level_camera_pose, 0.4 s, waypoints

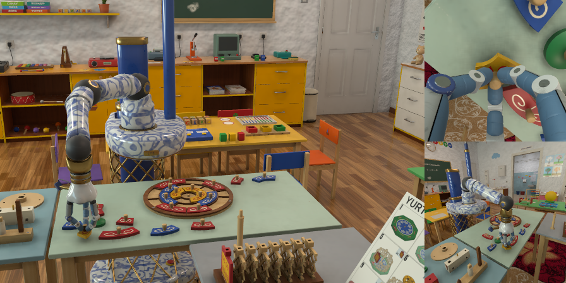R -382 691 1288, 0 100 0, 82 0 58, 8, tips 0 -11 145, 10 6 146, -12 6 146. Base. Camera 1480, 0 31 95, 100 -1 0
R405673572500600500582500558008t500500500i500500500m500500500 B500500500

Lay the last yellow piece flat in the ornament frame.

R417664584500600500597500525000t500511494i484491490m515491491
